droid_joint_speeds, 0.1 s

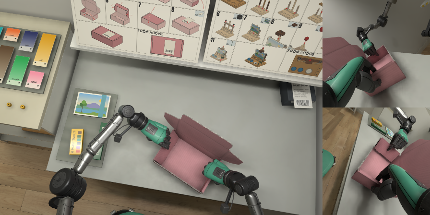R joints 61 42 -56 93 84 -71 -40, 515 -106 847, 0 -5 -100, 19 98 -5, 0, tips 16 35 123, 17 53 123, 7 45 63, -10 43 56, -22 41 51. L joints 62 31 -48 58 116 -84 -87, 553 112 860, -7 -43 -90, 14 89 -44, 3, tips 15 -35 123, 15 -61 125, 7 -44 67, -10 -42 59, -21 -41 54. Torso joints 227. Base. Camera 369 44 2018, 27 12 -95, 40 -92 0

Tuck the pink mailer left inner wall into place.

[0.00, 0.00, 0.00, -0.01, 0.00, 0.00, -0.01, 1.00, 0.000, 0.000, 0.000, 0.000, 0.000, 0.000, 0.000, 0.000, 0.000, 0.000, 0.000, 0.000, 0.000, 0.000, 0.000, -0.05, -0.09, 0.04, -0.21, 0.07, -0.05, -0.18, 1.00, 0.000, -0.011, -0.006, 0.005, 0.010, -0.010, 0.000, 0.000, 0.000, 0.000, 0.000, 0.000, 0.000, 0.000, 0.000, 0.000, 0.000, 0.000, 0.00]
